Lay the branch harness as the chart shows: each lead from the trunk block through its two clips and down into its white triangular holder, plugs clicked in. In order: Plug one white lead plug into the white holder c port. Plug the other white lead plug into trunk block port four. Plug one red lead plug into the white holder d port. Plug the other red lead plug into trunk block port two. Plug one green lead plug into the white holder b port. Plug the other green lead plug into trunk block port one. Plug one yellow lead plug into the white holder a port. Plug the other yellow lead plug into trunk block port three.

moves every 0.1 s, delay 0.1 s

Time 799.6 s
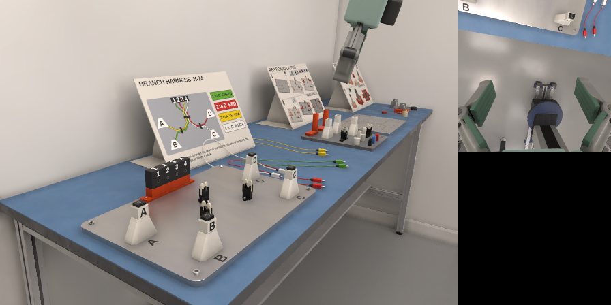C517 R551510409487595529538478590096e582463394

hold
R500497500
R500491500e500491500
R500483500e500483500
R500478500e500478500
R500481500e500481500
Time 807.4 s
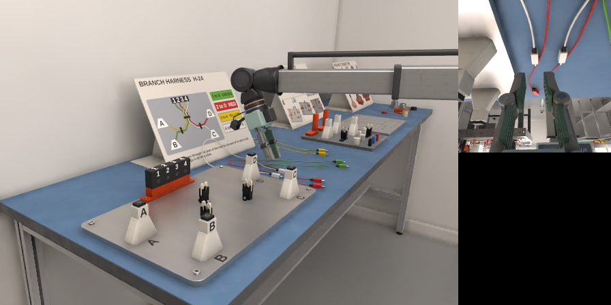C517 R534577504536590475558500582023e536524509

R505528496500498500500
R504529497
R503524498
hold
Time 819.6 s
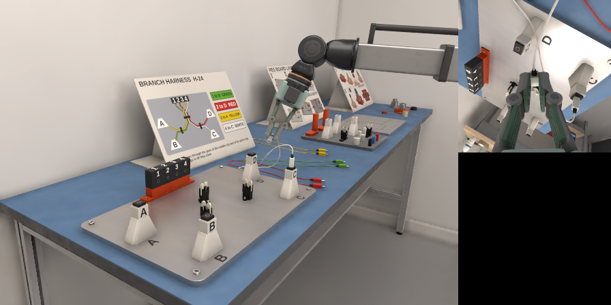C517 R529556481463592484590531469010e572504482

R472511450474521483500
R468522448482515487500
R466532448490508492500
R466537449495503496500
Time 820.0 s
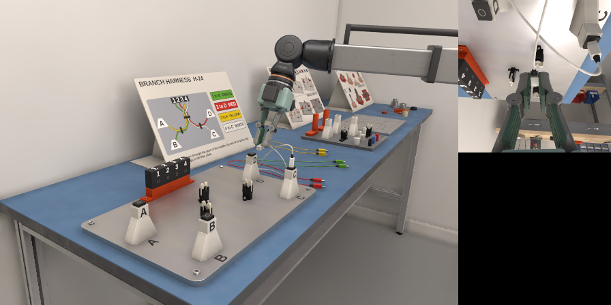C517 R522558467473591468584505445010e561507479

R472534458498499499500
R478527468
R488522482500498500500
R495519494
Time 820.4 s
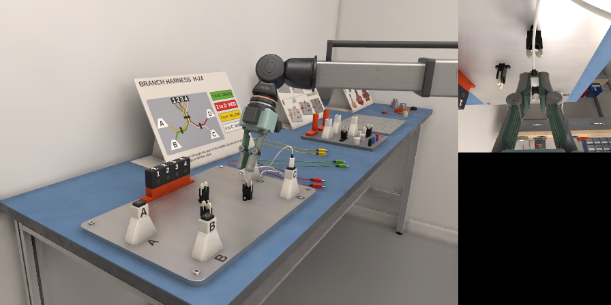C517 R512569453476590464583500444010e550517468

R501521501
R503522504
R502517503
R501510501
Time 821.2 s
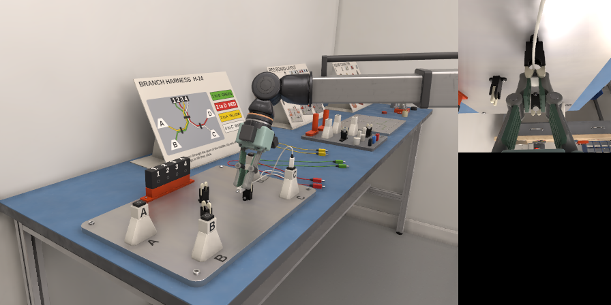C517 R510577451476590464583500444010e548525466

R493499490
hold
hold
hold
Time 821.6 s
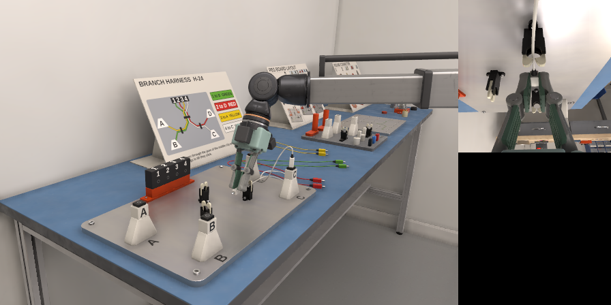C517 R508577448475590464582500443010e547524463

hold
R499499499500505500500
R497497498501512499500
R494494496501524499500
R490491494501534499500
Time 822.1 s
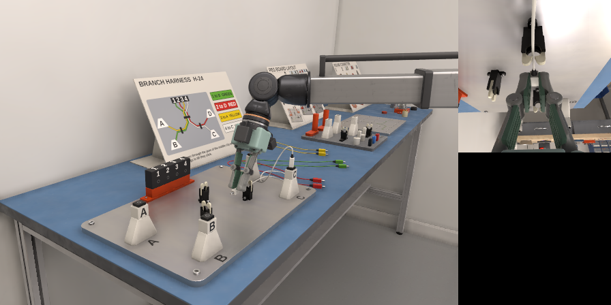C517 R508577447474590466578500437010e548524461

R487489494501543500500
R484488493501549500500
R481489496501551500500
R478490498500552500500
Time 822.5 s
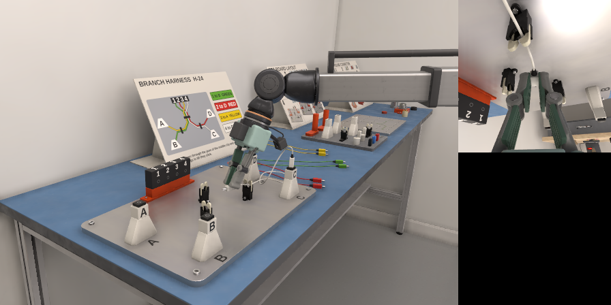C517 R505574446464591480549500413010e550521454

R475492501500552501500
R473493504500552502500
R468495509500550502500
R463496515501546502500
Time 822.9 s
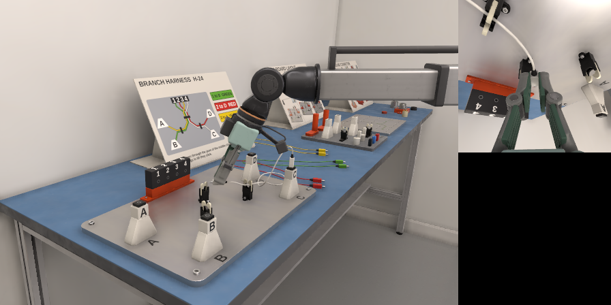C517 R496571446459591505488500401010e543519440

R462498518501538501500
R465500518501530501500
R477505512500519501500
R490511505
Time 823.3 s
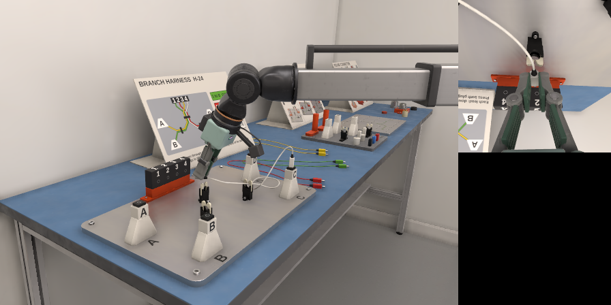C517 R485571451463590522450500414010e530519438

R500518500
R504520498
R504517498
R501510500
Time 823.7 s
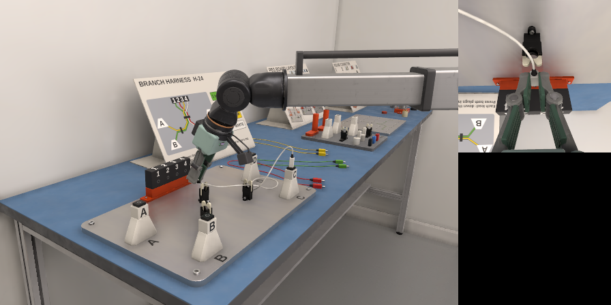C517 R484576452464590524445500417010e530524437

R497504503500501500500
R493501507500502500500
R489500510
R488499510500502500500
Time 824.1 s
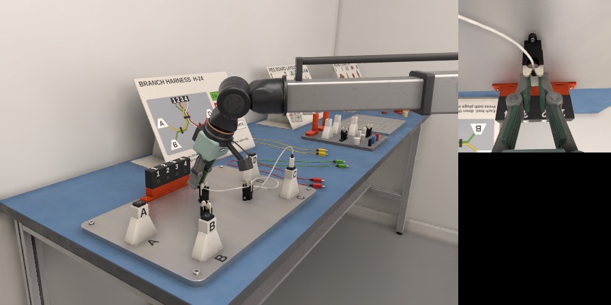C517 R483577453464590524444500417010e528525438

R491499507
R495499504
hold
hold
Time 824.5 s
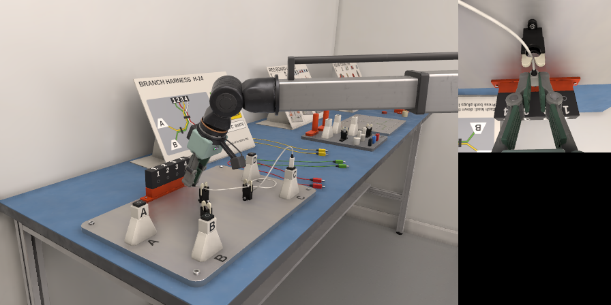C517 R480577455464590525443500418010e526524439

hold
R500500503
R501499506
R503499513
R505498519
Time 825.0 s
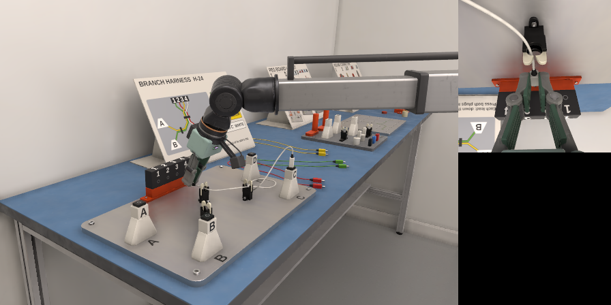C517 R480577456464590525443500418010e526524441

R507497525
R507496527
R506496524
R504496521
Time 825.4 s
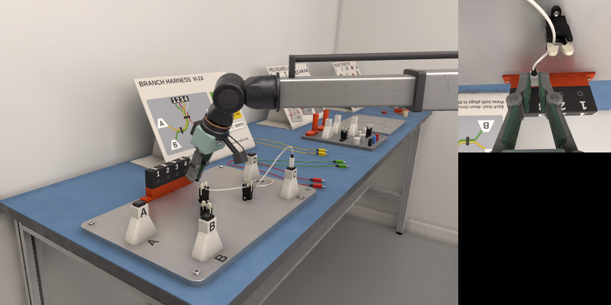C517 R482576462464590525443500418010e527524446

R499497516
R494498512
R490500509
R488501509
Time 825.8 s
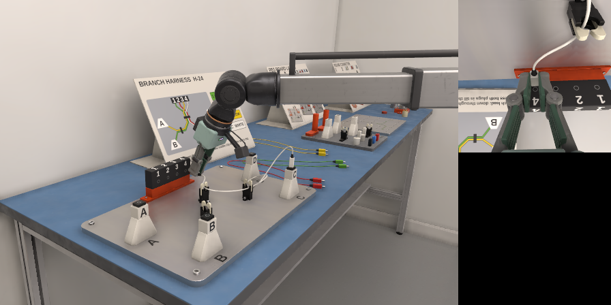C517 R483575468464590525443500418010e528523451

R487501510
R487501511
R487501510
hold
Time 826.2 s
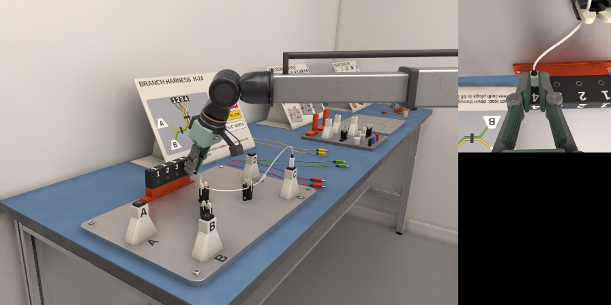C517 R480575470465591524443500418010e524523453

R495501504
R500501500
R501501500
hold
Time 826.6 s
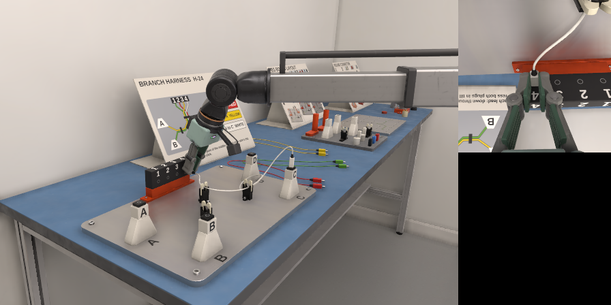C517 R479575470465591524443500418010e523523454

hold
R500500501500501500510
R500500501500501500509
hold
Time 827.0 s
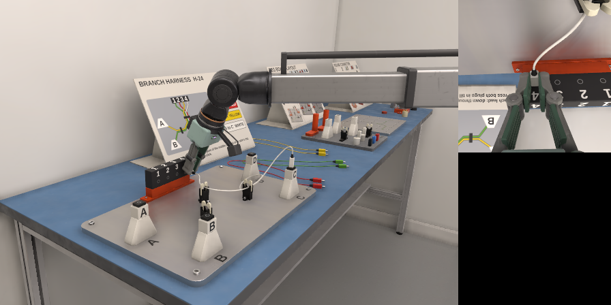C517 R479575470464590524443500418010e524523454

hold
hold
hold
R501494500
R502484499
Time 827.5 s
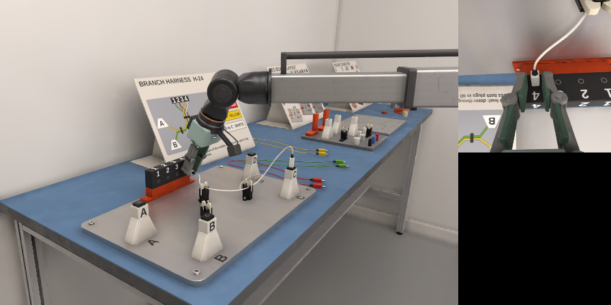C517 R479575471464590525442500418019e524523454

R509473499497505502500
R519466501492515505500
R531465503486526508503
R540466506480536511500
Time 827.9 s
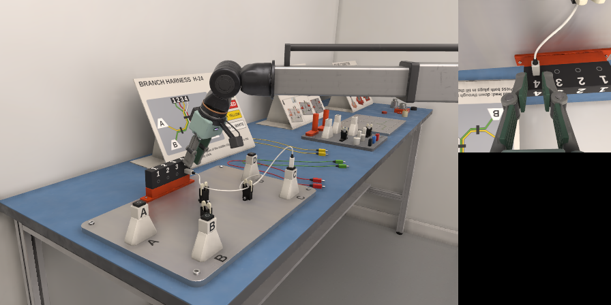C517 R481569470464590524439497421019e526517454

R545468507477541512504
R547469508475544513500
R548469508474545512500
R548471508473545510500
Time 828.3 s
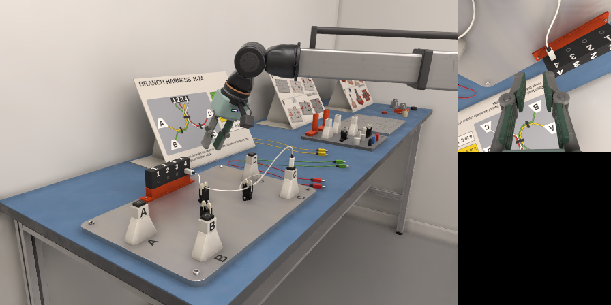C517 R496557473461590518413470461023e545505459

R549475508474545507500
R548480507475545503503
R549490508476545497500
R549499508478545492500
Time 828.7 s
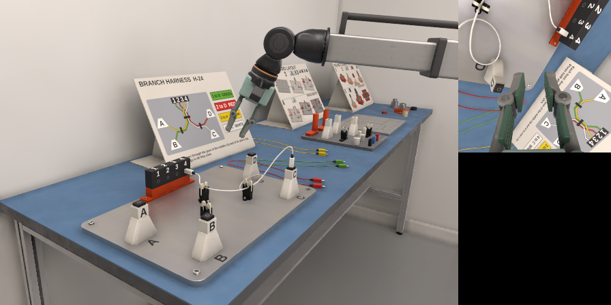C517 R511549475461592511410460516026e559499464

R550508508481545486500
R551515509484546481500
R552520509487546477500
R552522508490547475500
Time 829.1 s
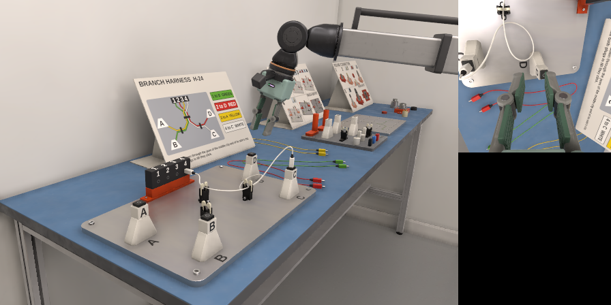C517 R525551477476597507423477559026e563498468

R552523508493547474500
R551523508496547473500
R551523509500546473500
R550523508503545472500
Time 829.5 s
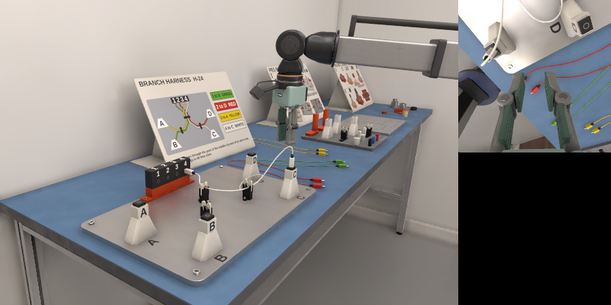C517 R543559480509600501465502594026e562504474

R544528507505539475500
R534535506505530480500
R522539504504519487500
R511536502
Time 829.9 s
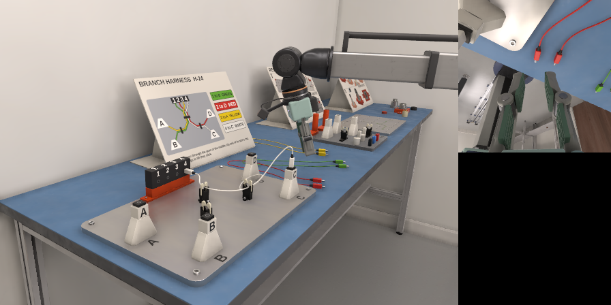C517 R556568482533594497506502600026e561516478

R505527501
R502516500
hold
hold
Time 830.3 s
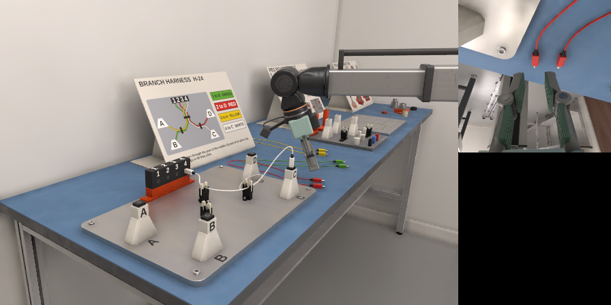C517 R558576483537593496511500599026e561522478

hold
hold
R501506500
R504512500
R507522501500501500500
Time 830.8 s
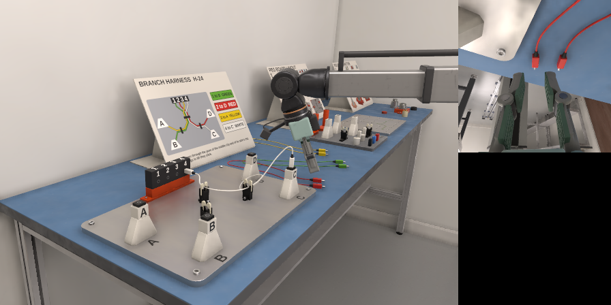C517 R558577483536593496511500599026e562522478

R508528501
R507528501
R504523500
R502514500
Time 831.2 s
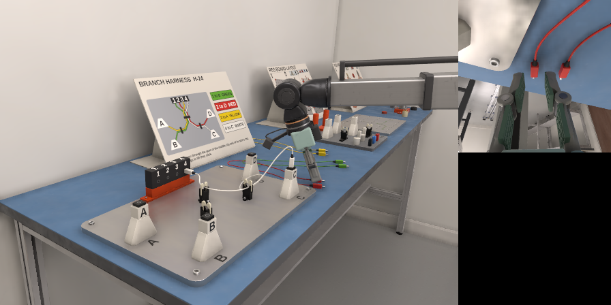C517 R561585483536593496512500599026e564530478

hold
R500503500
hold
R500500500500500500474
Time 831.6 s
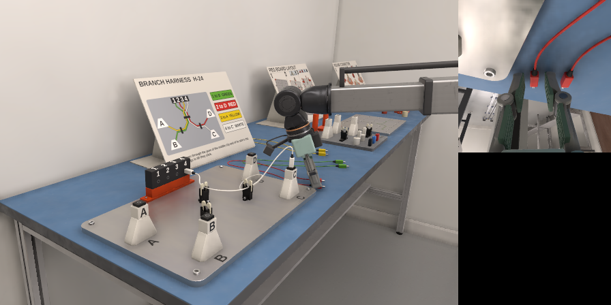C517 R561588483536593496512500599026e564532478

hold
hold
hold
hold
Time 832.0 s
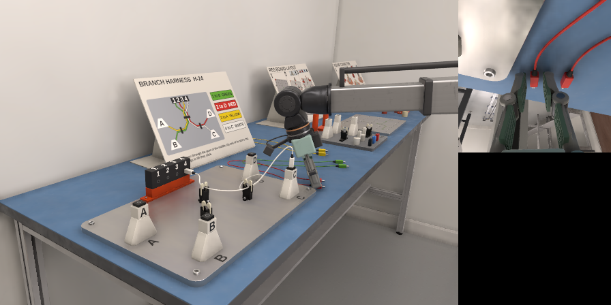C517 R561588483536593496512500599010e564532478

hold
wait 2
R500491500
R499480500500500501500
R493468501502499509500
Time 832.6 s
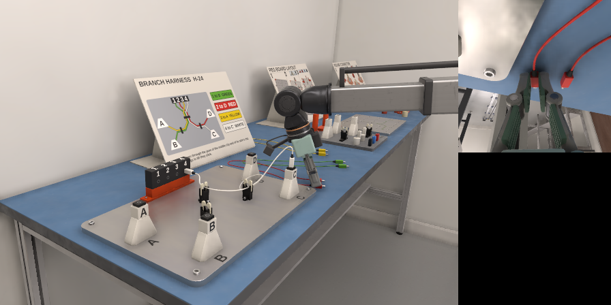C517 R561587483536593496512500599010e564530478

R486460502504498519500
R476458503507496531500
R469458504509494540500
R463459506511493546500
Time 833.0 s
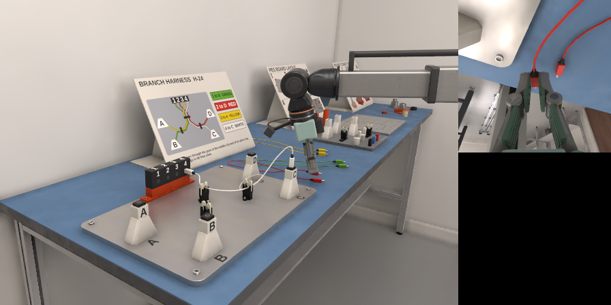C517 R558576484522598499510498599010e569520477

R460460506512493549500
R459462507511495550500
R457465506510498551500
R455469507507502552500
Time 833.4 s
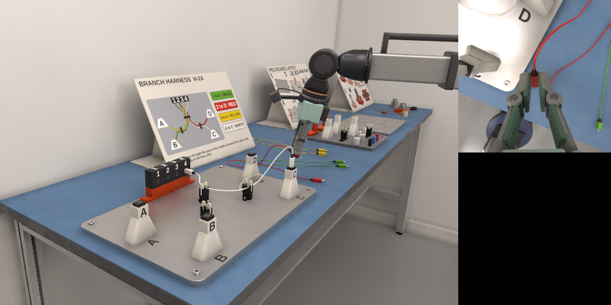C517 R546564485473596511506491599010e585510472

R453474507504505552500
R453479507500506551500
R456486506498506548500
R466499506497504538500
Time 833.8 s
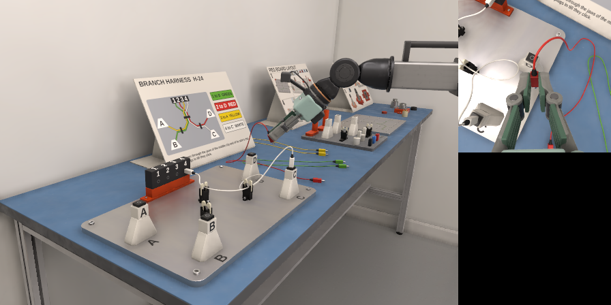C517 R529555487424562517515492598010e597520470

R478512505497503527500
R489520504
R495521503
R498514501500501502500
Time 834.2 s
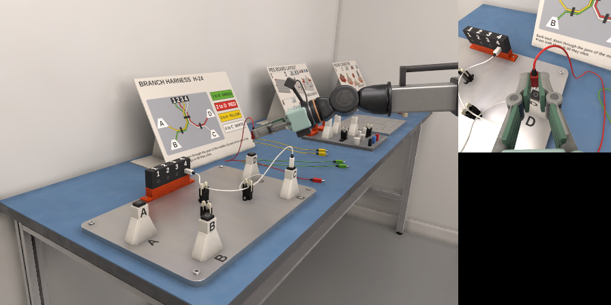C517 R522557488410539518519499598010e597531471

R500508501
R500503500
hold
hold
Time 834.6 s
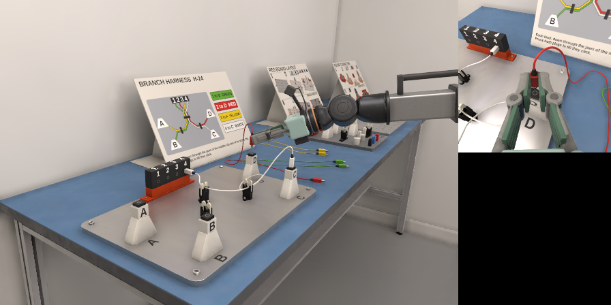C517 R522560489409538519520500598010e597535471

R500506500
R501511500
R501516500
R501517500
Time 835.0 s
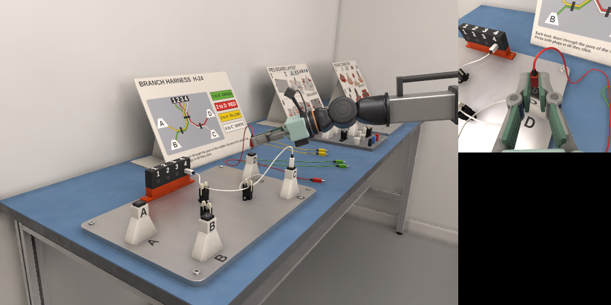C517 R522562489409538519520500598010e597536471

R500517500
R500517501500500500500
R500516501
hold
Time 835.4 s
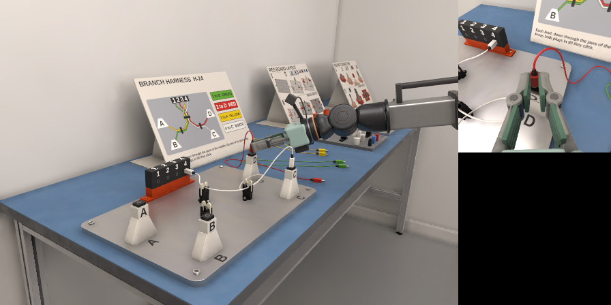C517 R522566489409536519520500598010e597540470

R500506501
R500501501
R500500501
hold
